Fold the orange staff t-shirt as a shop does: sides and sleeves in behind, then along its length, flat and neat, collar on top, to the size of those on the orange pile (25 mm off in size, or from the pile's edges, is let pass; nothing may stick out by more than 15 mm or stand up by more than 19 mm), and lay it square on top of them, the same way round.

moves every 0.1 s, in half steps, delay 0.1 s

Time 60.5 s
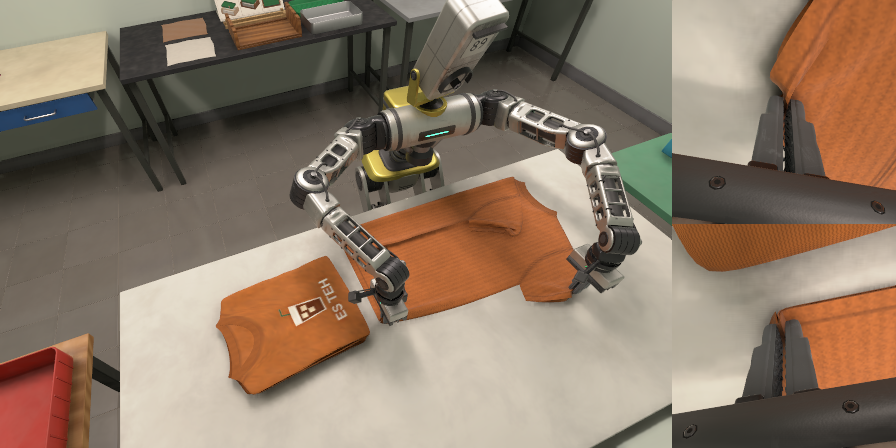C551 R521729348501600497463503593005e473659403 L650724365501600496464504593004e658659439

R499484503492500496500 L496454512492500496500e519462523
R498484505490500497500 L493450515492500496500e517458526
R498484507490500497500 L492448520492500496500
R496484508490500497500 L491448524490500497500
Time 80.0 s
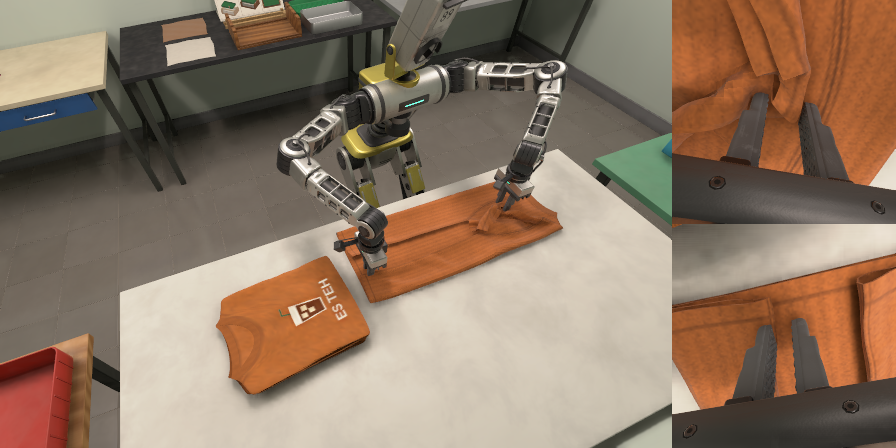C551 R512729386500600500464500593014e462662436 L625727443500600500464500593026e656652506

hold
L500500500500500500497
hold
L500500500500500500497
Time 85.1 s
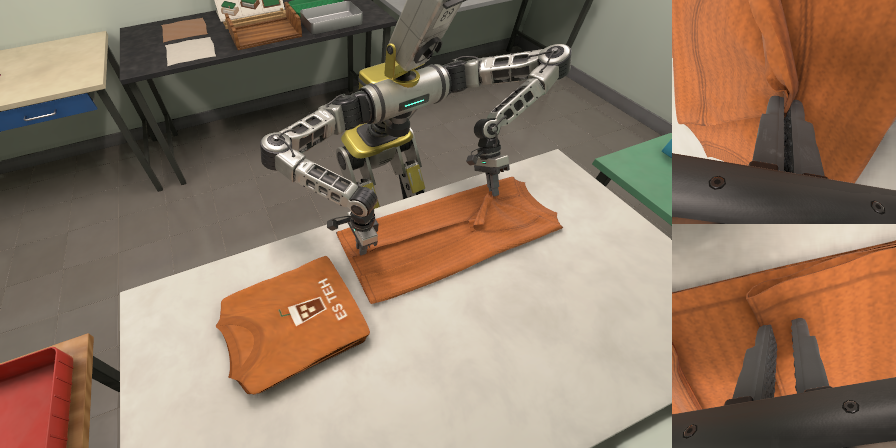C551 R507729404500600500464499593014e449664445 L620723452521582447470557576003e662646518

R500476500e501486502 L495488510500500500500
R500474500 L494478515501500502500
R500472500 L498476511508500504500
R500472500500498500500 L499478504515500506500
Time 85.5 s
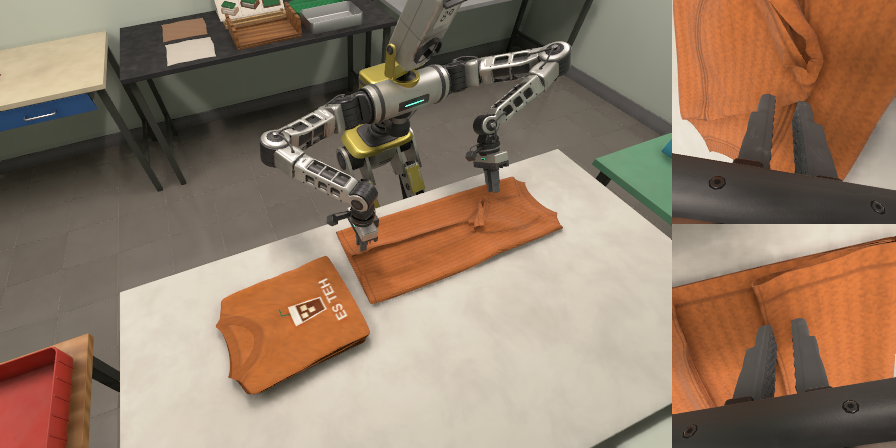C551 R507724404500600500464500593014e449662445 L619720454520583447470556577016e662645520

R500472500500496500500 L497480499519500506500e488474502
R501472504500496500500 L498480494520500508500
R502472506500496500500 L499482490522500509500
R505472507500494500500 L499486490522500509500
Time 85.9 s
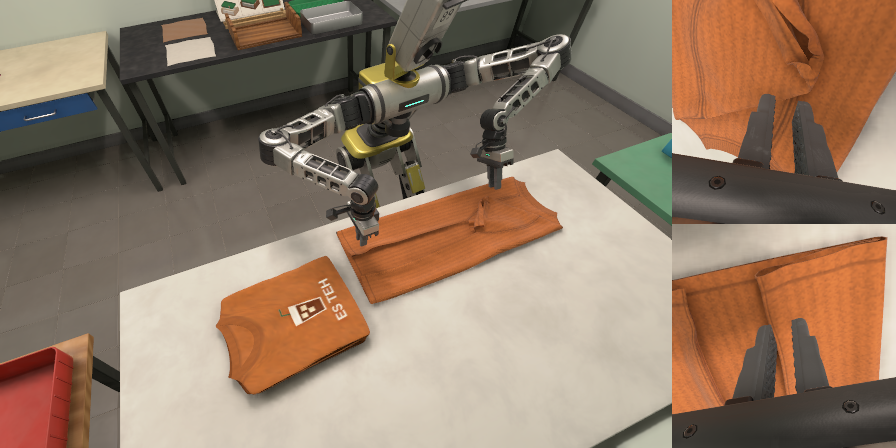C551 R508718405500600500461500592014e448661446 L619715453516590460467543584016e660640521

R505472509500494500500 L495492487520498510500
R506472513500494500500 L497498484520494508500
R509472514500494500500 L497502480517490507500
R510474516500494500500 L496502476513488508500
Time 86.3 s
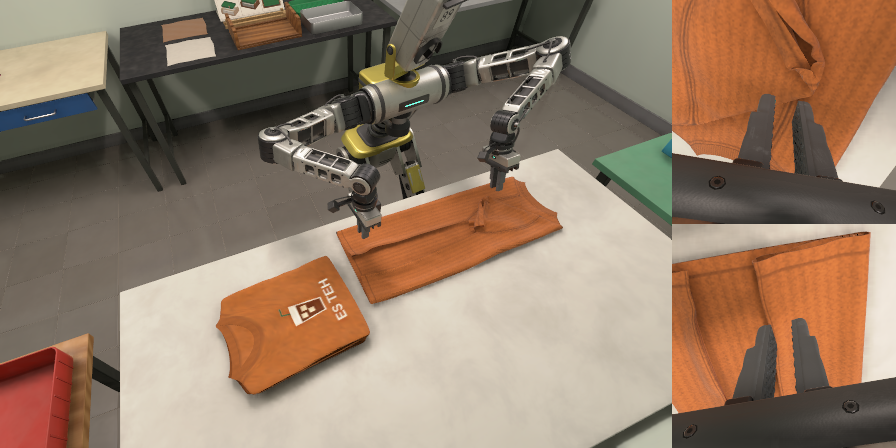C551 R509711407500600500457500590014e448659446 L618714450510597476461526588016e657640515

R510476518500494500500 L497502473513488508500
R511478519500494500500 L496502470513488508500
R512480521502494499500 L495502466513488506500
R512482521 L494502464513488506500
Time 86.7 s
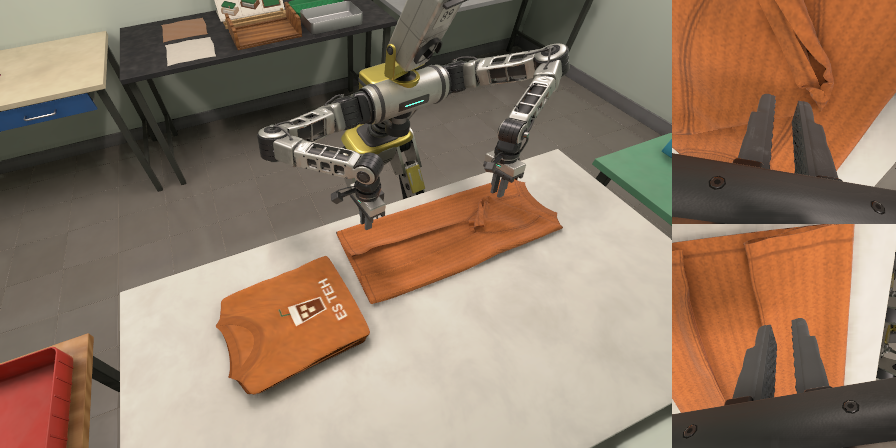C551 R512706412500600500453500588014e449658446 L617714443506599487452514586016e653642508

R512484521500496500500 L494502464511488507500
R512488521500494500500 L494502464510490505500e473506465
R512490521 L495502466508490504500
R511492519500496500500 L493502468508492504500
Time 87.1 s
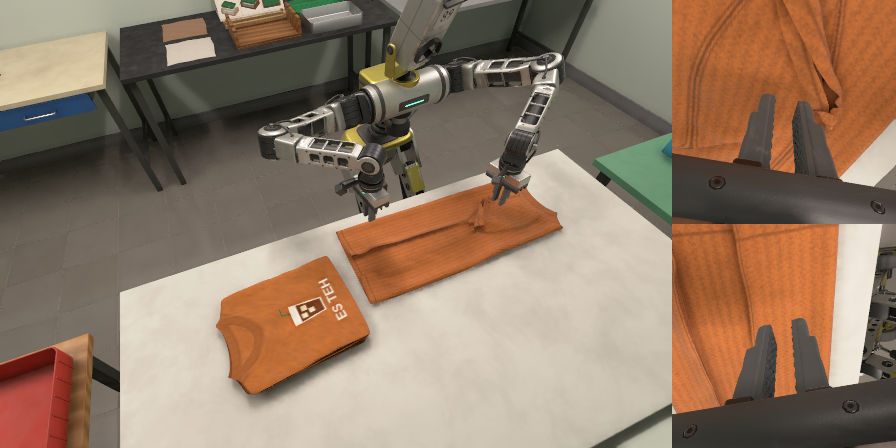C551 R514703416500600500450500587014e449657446 L616715436503600495445506583016e649644501

R510492518 L495504472508492504500
R509494514500498500500 L495502474506494504500
L499500484
R501500502
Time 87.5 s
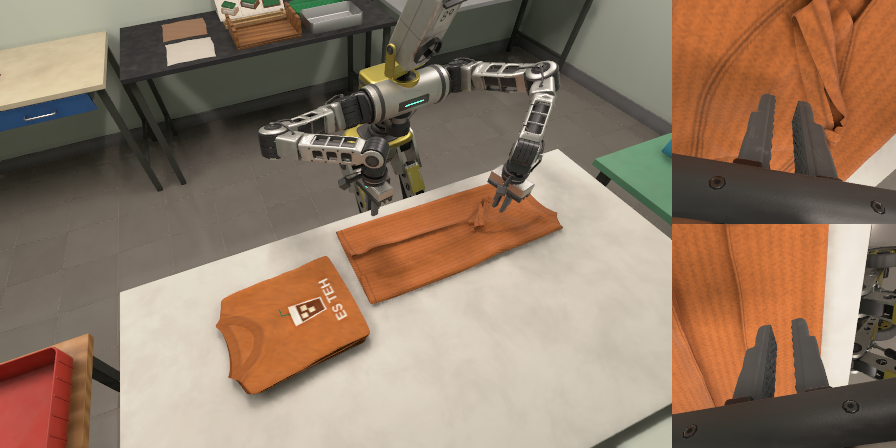C551 R516701419500600500448500586014e449656446 L615715430500600500441500581016e644647495

L500500500500500500500
hold
L500500500500498500530
L499500498500492500500
L501500496500486500500
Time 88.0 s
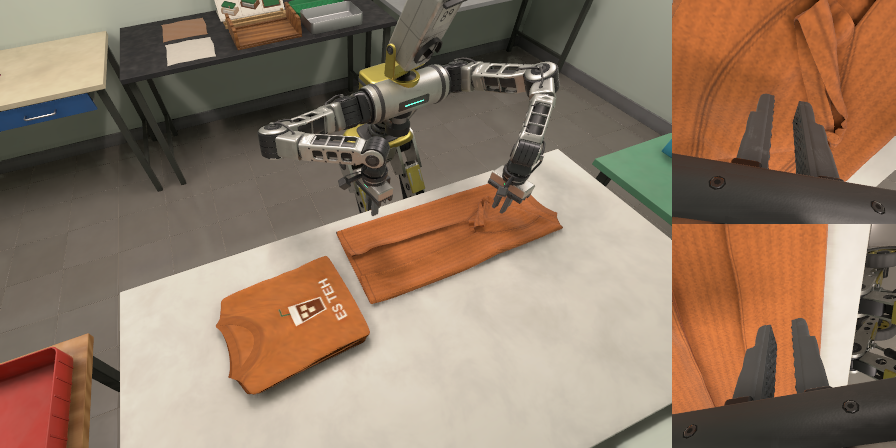C551 R516701419500600500448500586014e449656446 L615715430500600500440500580033e644647495

L501500496500482500500
L501500496500478500500
L502500493500476500500
L502502493500474500500
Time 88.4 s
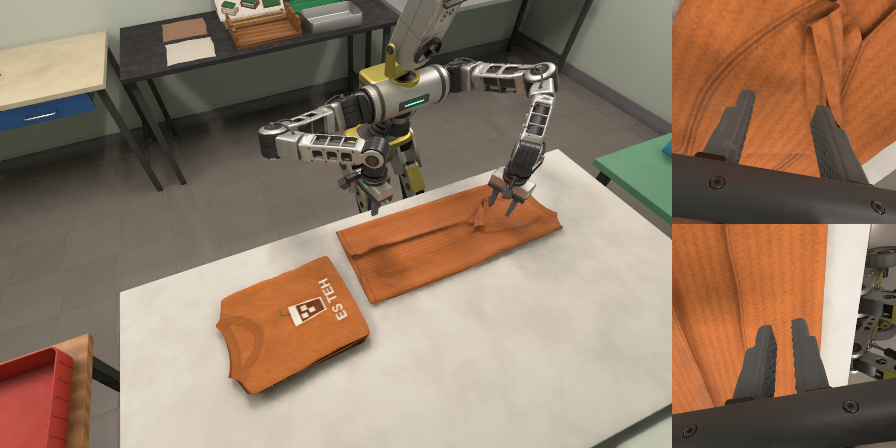C551 R516701419500600500448500586014e449656446 L615715429500600500429500570046e643647494

L500502494500472500500e490492495
L500500494500470500500
L500500494499470498500
L500502494500468500500
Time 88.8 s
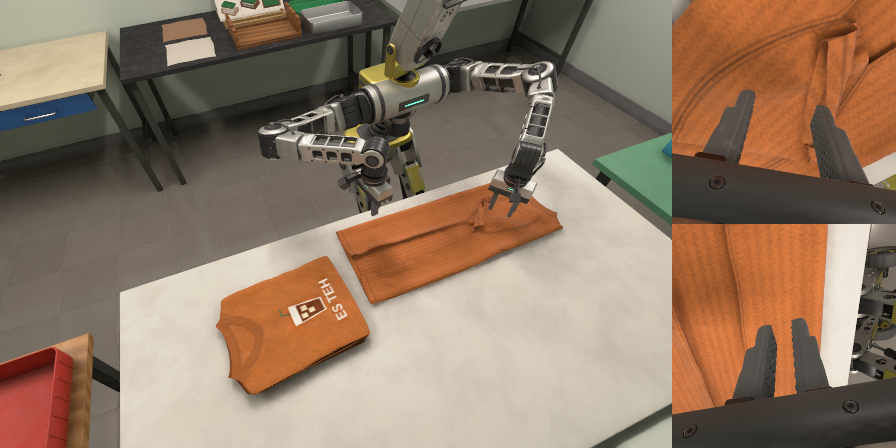C551 R516702419500600500448500586014e449656446 L615715427500600500414500551046e641646493

L500502494500466500500
L501504496500464500500
L500504494500464500500
L500502494500464500500
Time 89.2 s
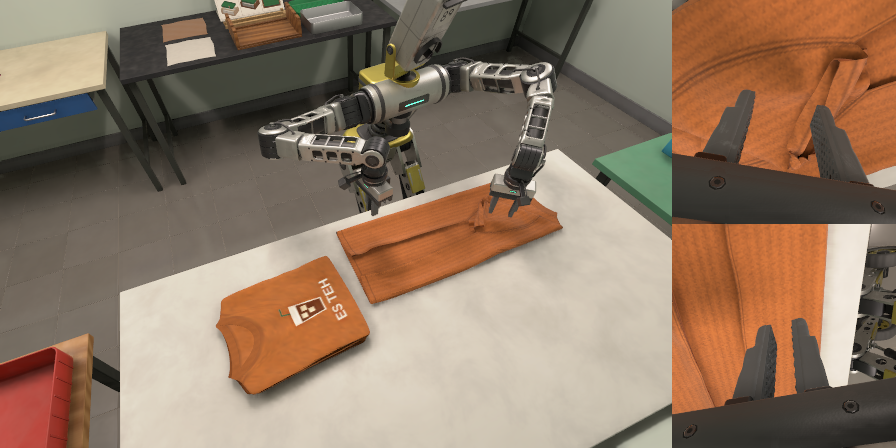C551 R516701419500600500448500586014e449656446 L615716426500600500403500526046e640647492

L498502494500462500500e490494495
L499504496500462500500
L499504496500462500500
L499506496500460500500
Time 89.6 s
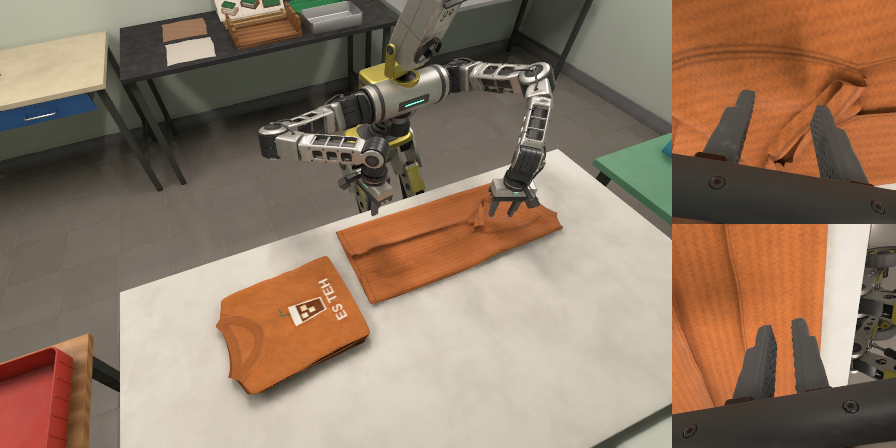C551 R516702419500600500448500586014e449656446 L615717425500600500400500497046e638646491

L499506496500460500500
L499506498500462500500e493494498
L499506498500462500500
L497504497500462500500
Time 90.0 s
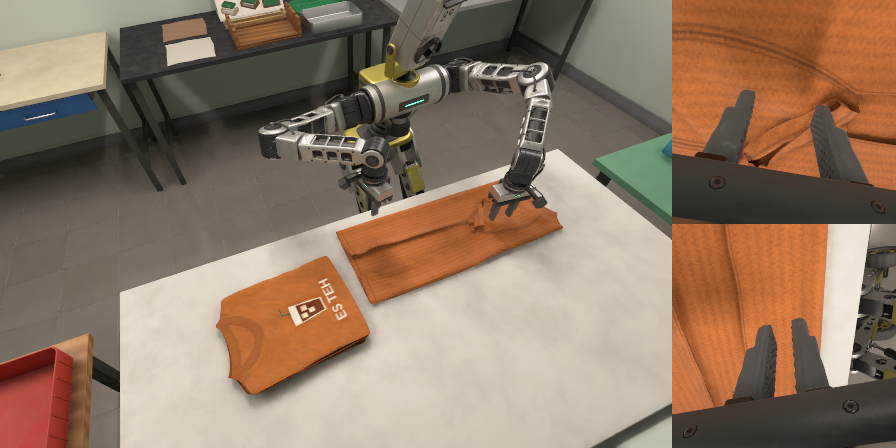C551 R516701419500600500448500586014e449656446 L615718424500600500404500471046e637646491

L499504496500464500500
L497506499500466500500
L498508501500468500500
L498508501500470500500
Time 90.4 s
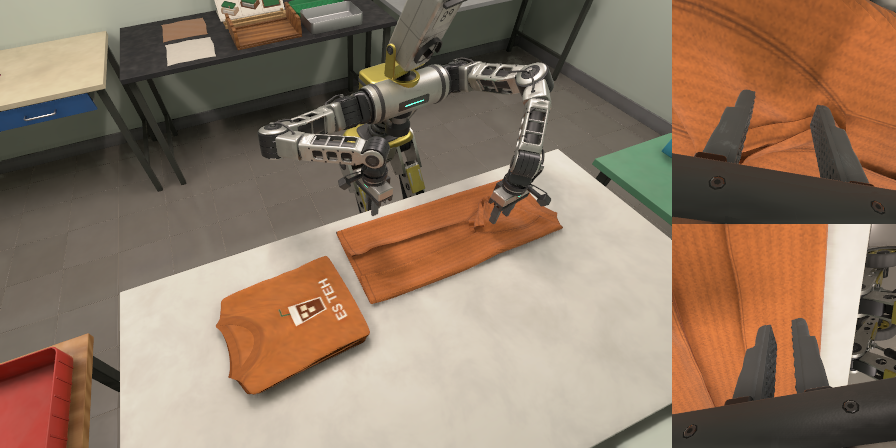C551 R516701419500600500448500586014e449656446 L614719424500600500416500446046e636645490

L497510499500472500500
L498514501500476500500
L498516501500480500500e504510499
L499516503500480500500
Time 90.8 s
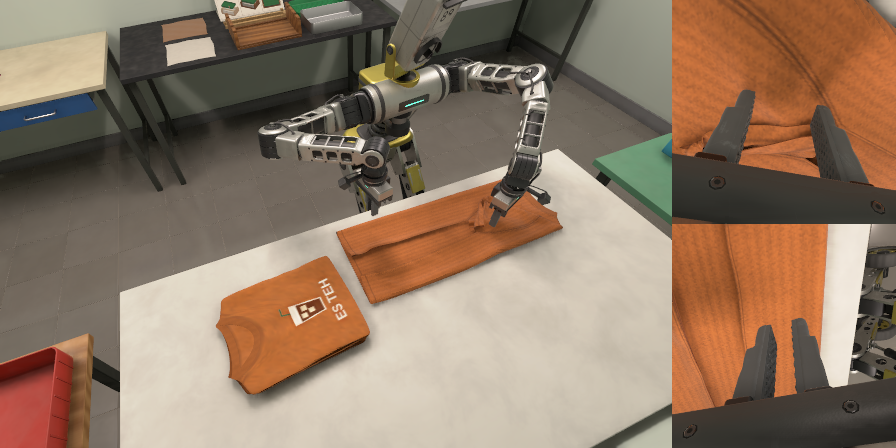C551 R516701419500600500448500586014e449656446 L614722424500600500429500429046e636647489

L497516503500482500500
L498516501500484500500
L498514501500486500500
L497512503500486500500
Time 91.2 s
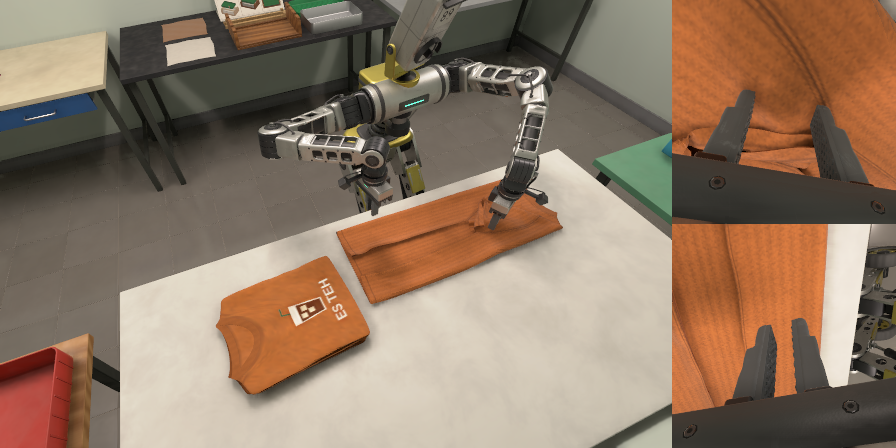C551 R516701419500600500448500586014e449656446 L613725424500600500438500422046e636648489

L491508505
L487502506
L484498510
L482498510
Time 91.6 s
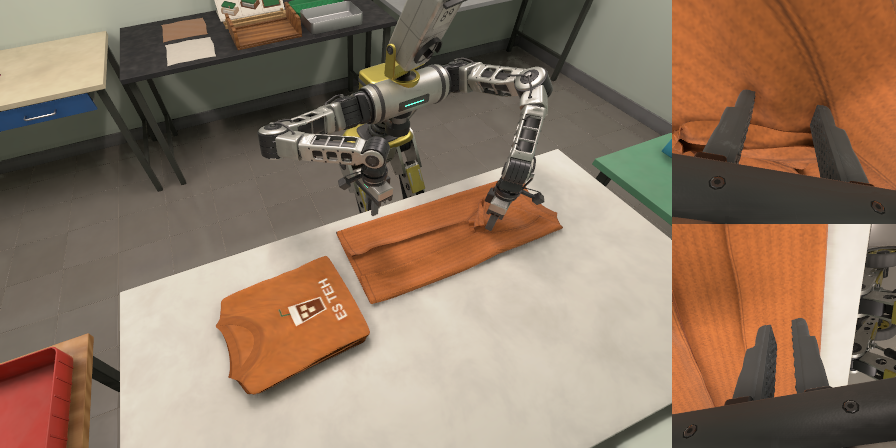C551 R516702419500600500448500586014e449656446 L611727426500600500442500419046e636648489

L481500513
L477500514
L475496515
L474496515
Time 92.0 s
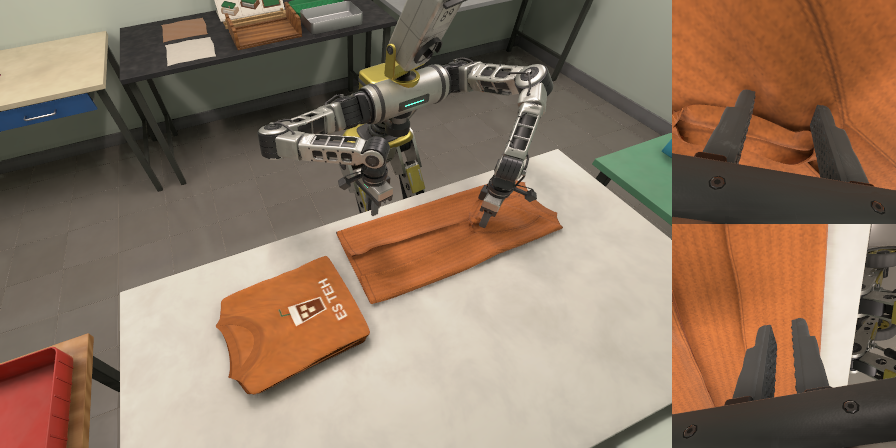C551 R516702419500600500448500586014e449656446 L606726429500600500442500419046e636645489

L474498515
L474502515
L474506515e489488499
L476510517
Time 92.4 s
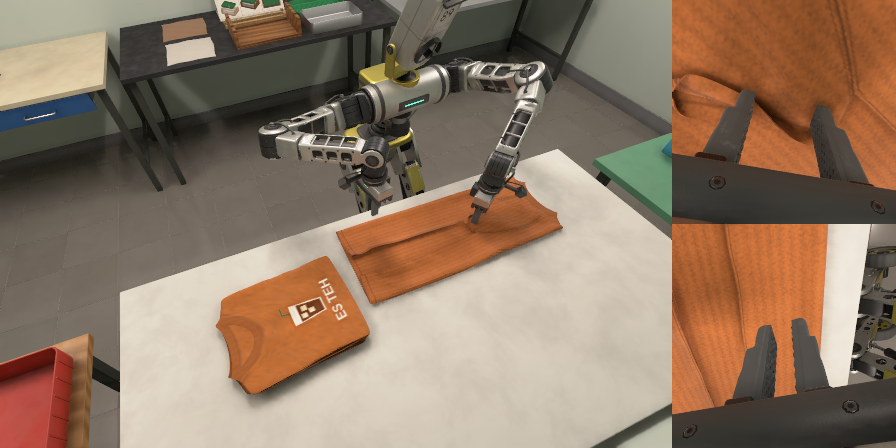C551 R516702419500600500448500586014e449656446 L600727432500600500442500419046e634643489

L475508515
L477506514
L479502514
L481502511
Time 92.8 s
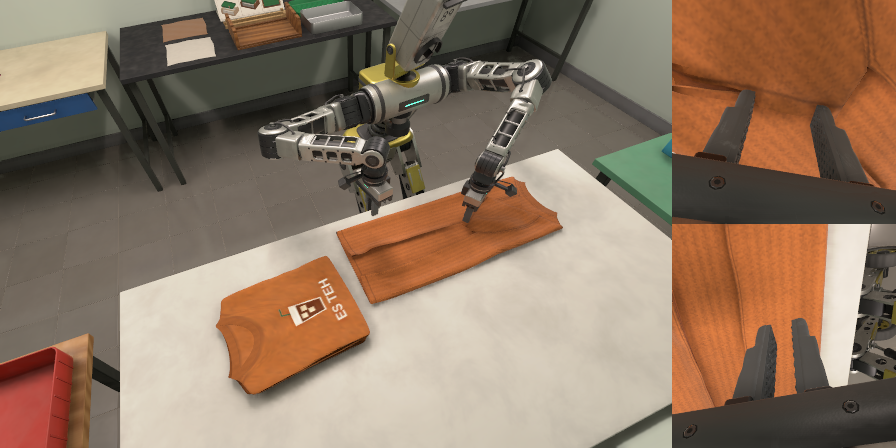C551 R516702419500600500448500586014e449656446 L596728435500600500442500419046e633642489

L482500510
L486500509
L493500505
hold
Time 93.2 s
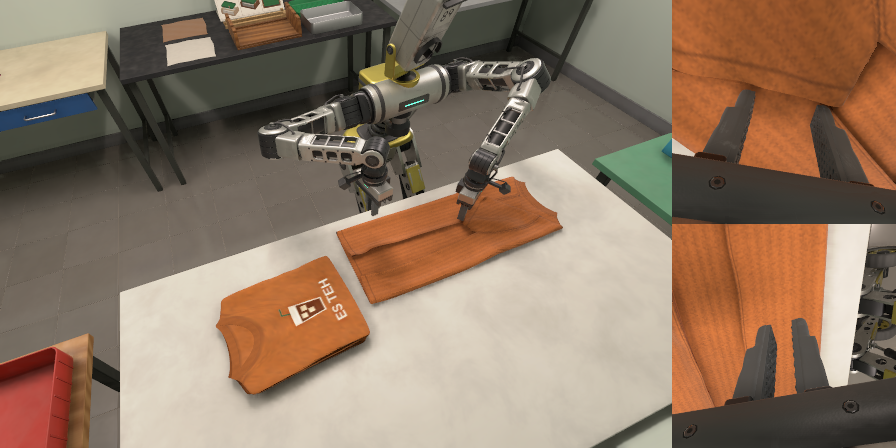C551 R516701419500600500448500586014e449656446 L592728437500600500442500419046e632641489

hold
hold
R500494500e501488502 L500496500
R500482500e501476502 L500484500e497480499
R500466500e500464500 L500466500e497462499
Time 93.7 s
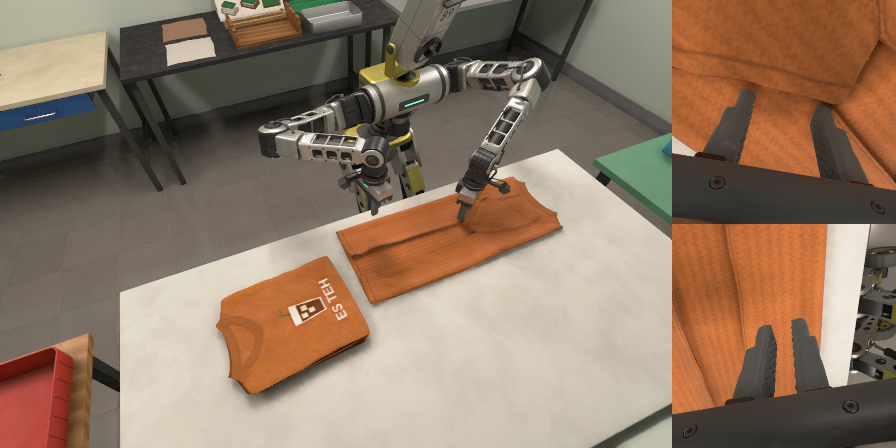C551 R516700419500600500448500586014e449655446 L592727437500600500442500419046e632641489

R500454500e500456500 L500454500e498454501
R500450500e502456499 L500450500e501454502
R501452502e502458499 L500452500e501456502
R501462502e500460500 L500462500e500460500
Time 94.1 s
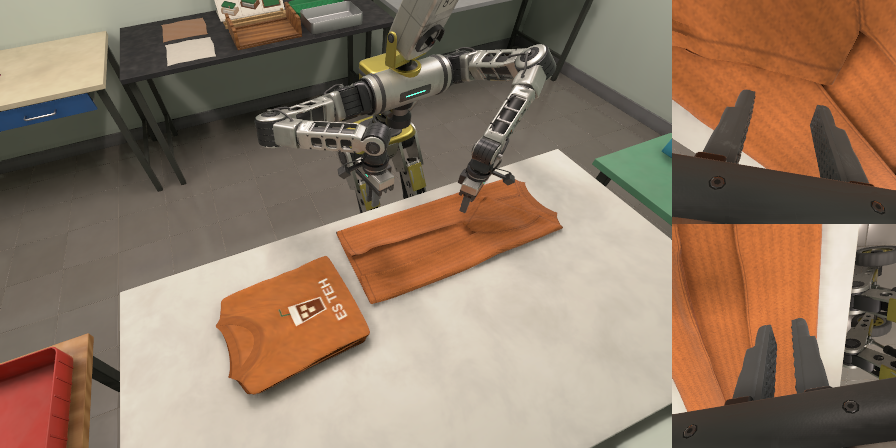C551 R516690419500600500448500586014e449646446 L592717437500600500442500419046e631632489

R500478500e500470500 L500478500e499472496
hold
hold
hold
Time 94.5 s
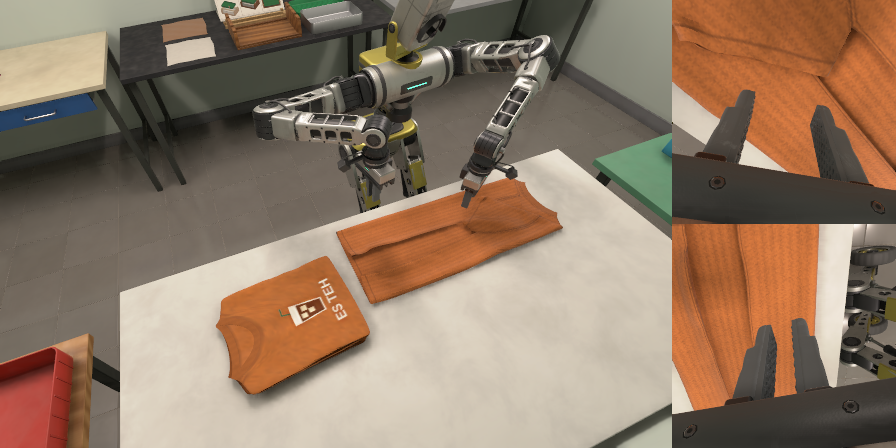C551 R516686419500600500448500586014e449640446 L592713437500600500442500419046e631626489

hold
R500500500
B504500500
B516500500
B530500500
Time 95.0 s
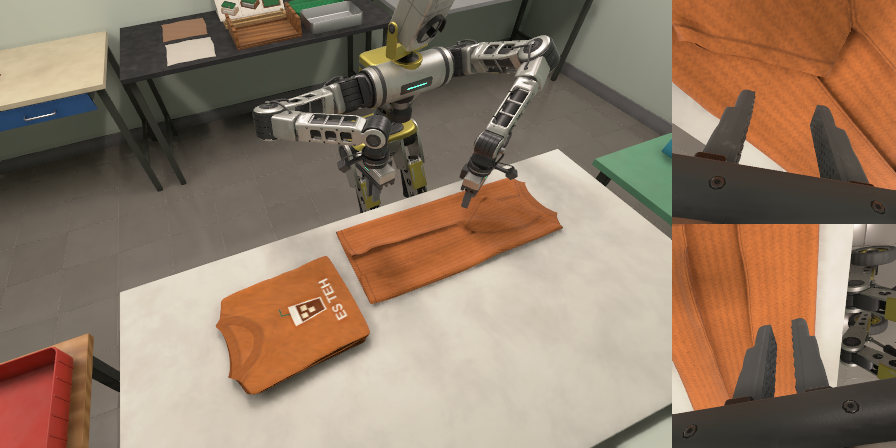C551 R516686419500600500448500586014e449640446 L592713437500600500442500419046e631626488

B537500500
B532500500
B517500500
B504500496
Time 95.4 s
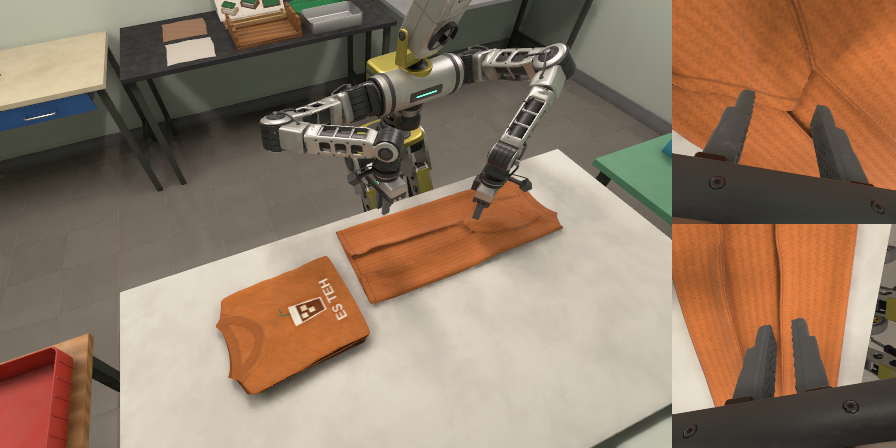C551 R522687406500600500448500586014e456640434 L599713424500600500442500419046e637626476

B499500487
B499500475
R497500499 B501500463
L497500499 B503500453
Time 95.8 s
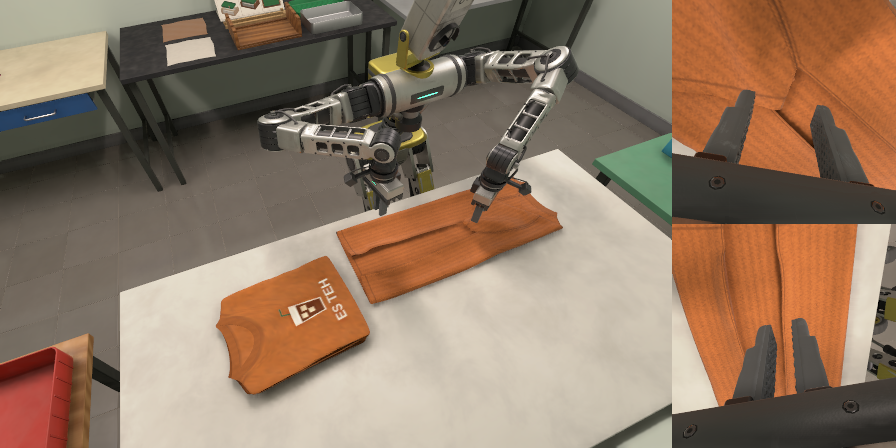C551 R518686407500600500452500588014e453640436 L595713422500600500439500421046e636626472

B504500445
B504500437
B504500431
R498500501 L498500501 B504499426
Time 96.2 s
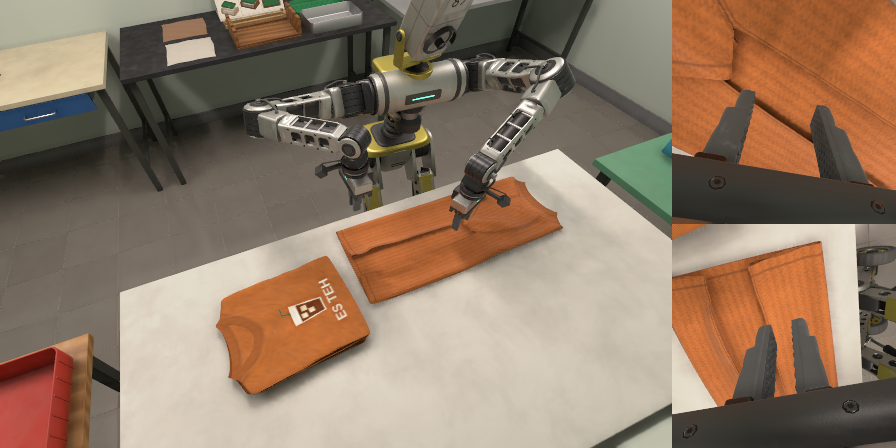C551 R497686414500600500469500595014e437641458 L576713413500600500425500434046e624626453

B504499424
B504500423
B504500423
B504500425
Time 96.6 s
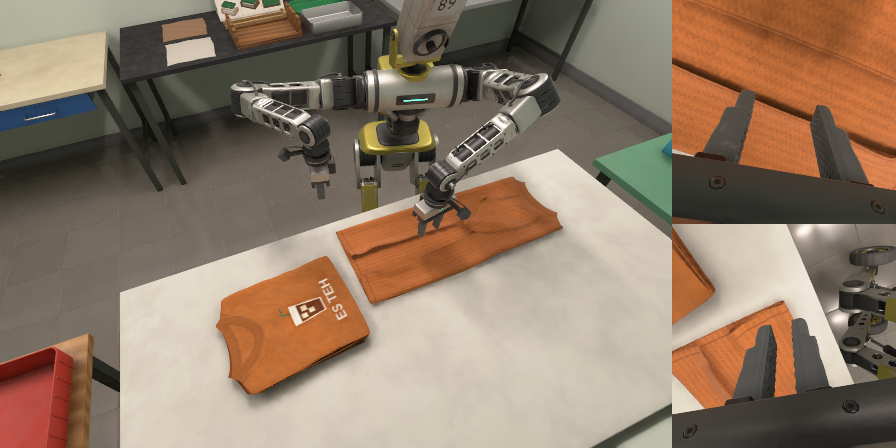C551 R476686425500600500489500599014e428641478 L553713409500600500413500451046e610626439

B504500430
B504500436
B503500442
B502500451
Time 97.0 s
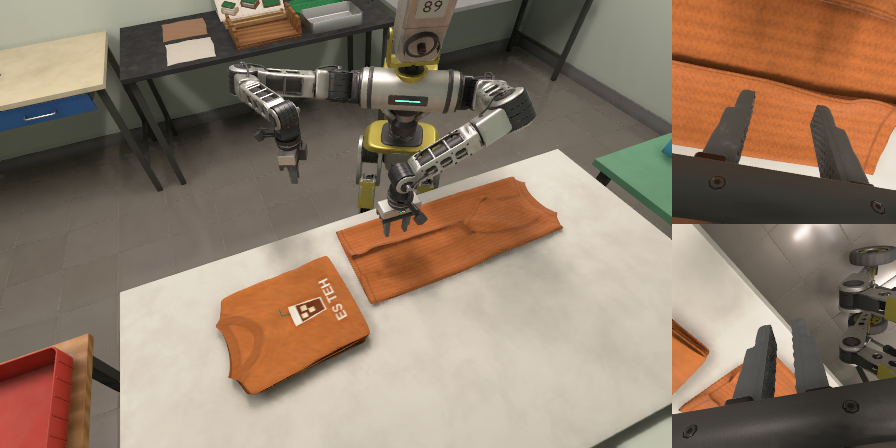C551 R456686443500600500513500599014e421641508 L527713409500600500404500473046e588626425

B502499461
R502500499 L502500499 B502499472
R501500497 L502500499 B501500483
R503500497 L504500499 B500501493
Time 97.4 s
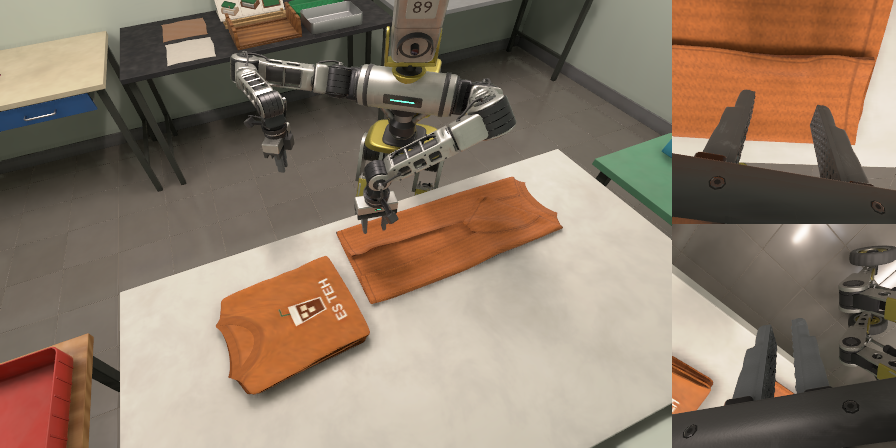C551 R448687453500600500524500597014e421641520 L515713412500600500401500483046e579626421

hold
hold
hold
hold
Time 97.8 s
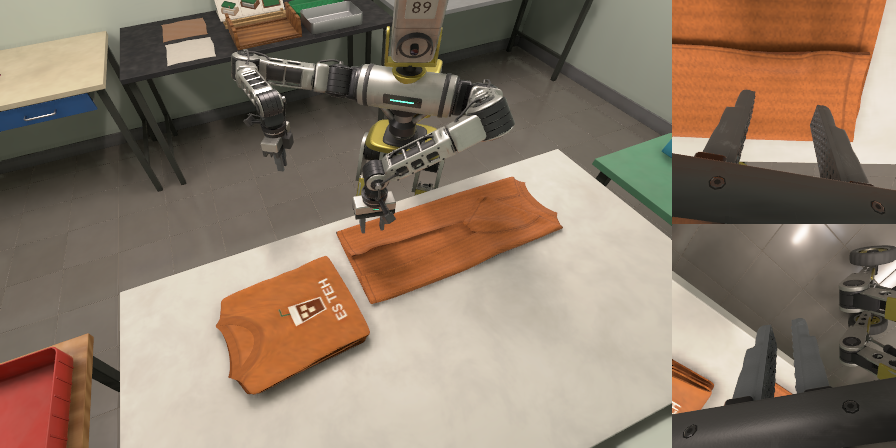C551 R449686453500600500524500597014e421640519 L516713412500600500401500484046e580626421

R502500499500498500528 L500500500500500500496
R505502496500494500500 L501500496
R510506492498488501500 L501500491
R512506492498484501500 L501500489498498501500
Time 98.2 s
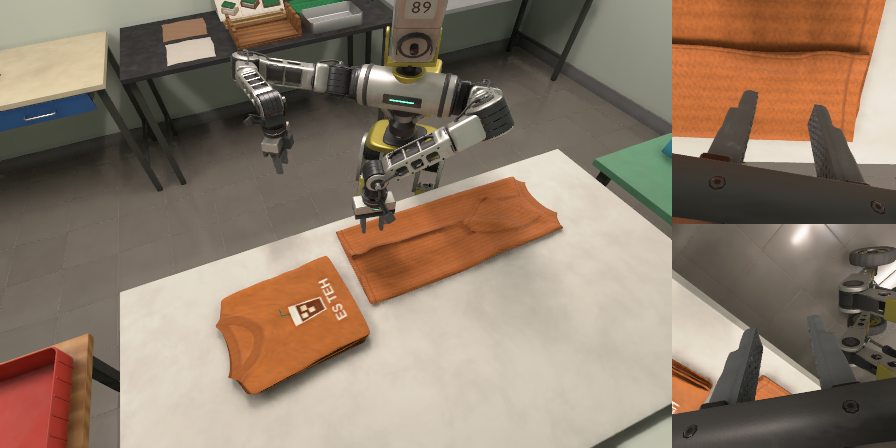C551 R449687453500600500522500597042e421640519 L516713411500600500401500484042e580626421

R513506489499482503500 L500500487497498499500
R515508488499480503500 L499498485497498499500
R517510488498478501500 L501500485
R519508487498478501500 L501500485498498501500
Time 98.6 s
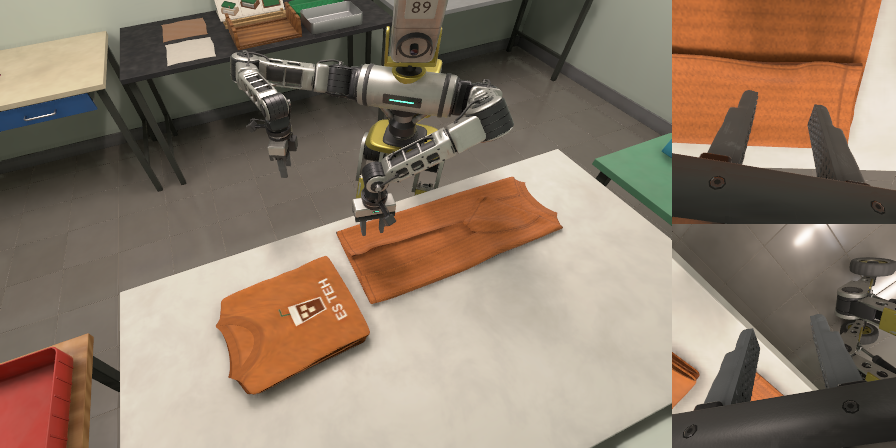C551 R453689450499600499507502600042e421640515 L515713408500600499402500483042e579627420

R518508485498476501500 L501500485497496499500
R520510485498474501500 L502500482
R520512485499474503500 L500500483497498499500
R522512484499472503500 L500498481
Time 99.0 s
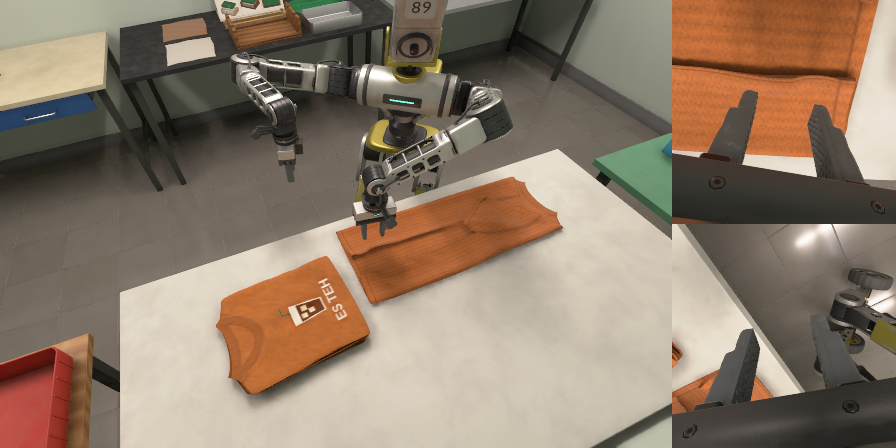C551 R456690448499600497491503600042e422639512 L516713405501600498402501481042e579628420

R522512484496472501500 L502498480498496501500
R524512483496470501500 L501500478497496499500
R525510481497468503500e508492474 L501500478497498499500
R525512481499468503500e508490474 L501500478497498499500
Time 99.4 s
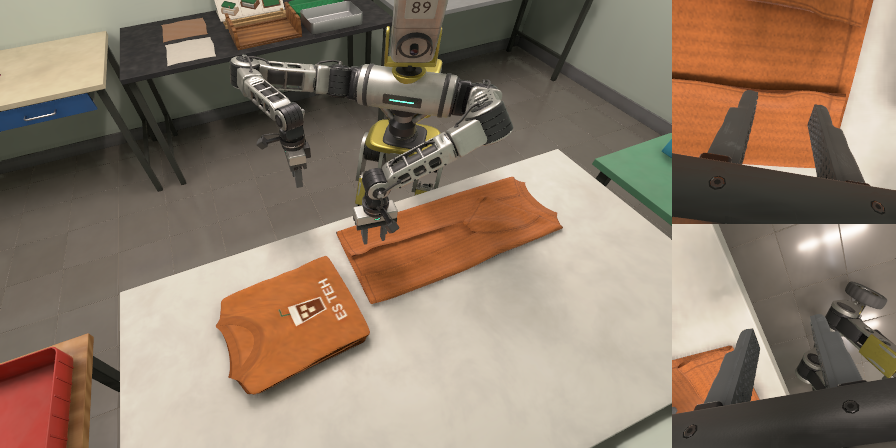C551 R462693444498600495466504594042e423638506 L516713400502600496402501478042e579629420

R525512481498468501500e507496477 L501498478497496499500
R525514481498468501500e509498476 L499498479497496499500e502512495
R525514481496468501500 L500500477496496501500e506516492
R527514480497466503500 L502500476
